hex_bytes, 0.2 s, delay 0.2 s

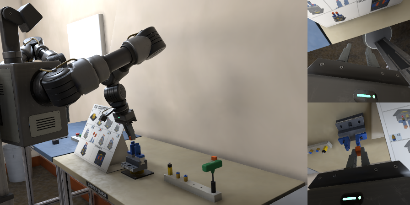R -121 334 1377, 25 95 18, -58 0 81, 13. L -446 273 1532, 0 100 0, 9 0 -100, 44. Base. Camera 500, -1 14 99, 100 7 0

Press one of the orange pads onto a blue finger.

80D801832800800800FEF8008008008008008009A6800800800
